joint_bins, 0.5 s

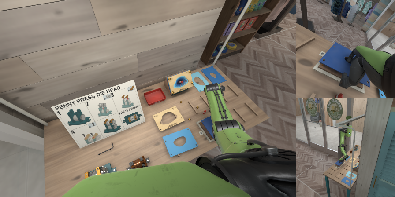R joints 23 26 50 -105 150, 378 -477 47, 2 -12 -99, -97 -26 1, 25, tips 15 20 107, 16 75 108, 6 45 63, -10 43 56. Torso joints 916. Base. Head -8 58. Camera 118 -10 797, 53 -7 -85, -14 -99 0

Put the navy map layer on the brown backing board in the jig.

131 127 120 133 129 26 128 128 128 128 128 128 128 128 128 128 128 128 128 128 128 128 128 128
